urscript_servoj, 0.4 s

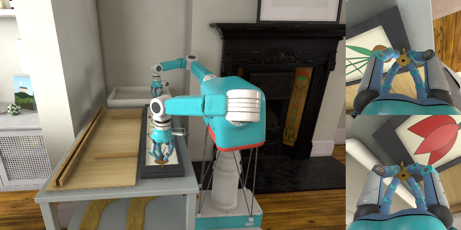R joints 104 99 -92 109 -73 84 -164, 428 -444 95, 1 1 -100, 98 22 1, 21, tips 0 -17 123, 17 0 122, 0 18 123, -18 0 123. L joints 126 95 -115 120 -71 78 159, 401 376 92, 0 0 -100, -46 89 0, 21, tips 0 17 122, 17 0 122, 0 -17 122, -17 0 122. Torso joints 238. Base. Camera 415 1133 562, -6 -93 -36, -100 7 0
servoj([1.8197, 1.7289, -1.6103, 1.8999, -1.2789, 1.4677, -2.8536]) # right
rq_move(212) # right
set_thumb([0.000, -0.017, 0.123]) # right
set_index([0.017, 0.000, 0.122]) # right
set_middle([0.000, 0.018, 0.123]) # right
set_ring([-0.018, 0.000, 0.123]) # right
servoj([2.2068, 1.6602, -2.0009, 2.0995, -1.2456, 1.3619, 2.7836]) # left
rq_move(213) # left
set_thumb([0.000, 0.017, 0.122]) # left
set_index([0.017, 0.000, 0.122]) # left
set_middle([0.000, -0.017, 0.122]) # left
set_ring([-0.017, 0.000, 0.122]) # left
set_torso([0.238])
set_base([0.000, 0.000, 0.0000])

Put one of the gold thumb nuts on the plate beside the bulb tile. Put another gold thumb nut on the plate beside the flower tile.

servoj([1.7808, 1.7358, -1.6231, 1.9225, -1.3014, 1.4197, -2.8509]) # right
rq_move(242) # right
set_thumb([0.000, -0.004, 0.117]) # right
set_index([0.002, -0.001, 0.114]) # right
set_middle([-0.001, 0.000, 0.114]) # right
set_ring([-0.001, -0.001, 0.114]) # right
servoj([2.1684, 1.6556, -2.0121, 2.1072, -1.2755, 1.3189, 2.7872]) # left
rq_move(243) # left
set_thumb([0.000, 0.001, 0.114]) # left
set_index([-0.005, 0.000, 0.109]) # left
set_middle([0.000, 0.006, 0.109]) # left
set_ring([0.005, 0.000, 0.109]) # left
set_base([0.000, 0.000, 0.0006])
